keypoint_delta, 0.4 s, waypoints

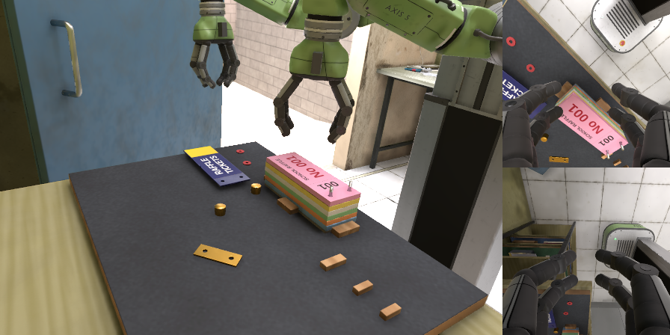R -75 220 939, 7 99 -12, 83 0 56, 23, tips 18 -20 147, 18 20 147, -18 20 147, -18 -20 147. L 115 220 627, 0 100 0, 97 0 -25, 63, tips 18 39 147, 18 -39 147, -18 -40 147, -18 39 147. Base. Camera 1235, 2 43 90, 100 -6 0

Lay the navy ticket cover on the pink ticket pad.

R500500501505500502497499497t500500500i500500500m500500500r500500500 L455500503464499456531499540t500500500i500500500m500500500r500500500 B500500500
